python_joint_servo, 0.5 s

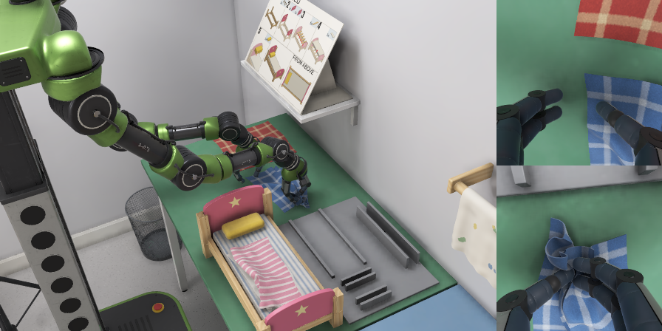R joints -16 30 49 -14 -41 -158, 673 -73 11, -2 0 -100, -100 -1 2, 0, tips 0 -15 142, 12 1 143, -12 -1 144. L joints -16 12 78 -12 -57 -159, 574 91 28, -8 0 -100, 100 1 -8, 39, tips 0 29 145, 12 -28 146, -12 -28 146. Torso joints 678. Base. Camera 28 -1399 1292, 27 74 -61, 91 -40 -8
right.servo_j([-0.273, 0.516, 0.848, -0.246, -0.717, -2.751])
right.gripper.move(0.000)
right.move_thumb(0.000, -0.015, 0.142)
right.move_index(0.012, 0.001, 0.143)
right.move_middle(-0.012, -0.001, 0.144)
left.servo_j([-0.287, 0.212, 1.364, -0.204, -0.988, -2.781])
left.gripper.move(0.039)
left.move_thumb(0.000, 0.029, 0.145)
left.move_index(0.012, -0.028, 0.146)
left.move_middle(-0.012, -0.028, 0.146)
torso.move(0.678)
base.move(0.000, 0.000, 0.000)

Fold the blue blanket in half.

right.servo_j([-0.273, 0.516, 0.847, -0.246, -0.716, -2.751])
right.gripper.move(0.027)
right.move_thumb(0.000, -0.024, 0.146)
right.move_index(0.012, 0.021, 0.147)
right.move_middle(-0.012, 0.021, 0.146)
left.move_index(0.012, -0.027, 0.146)
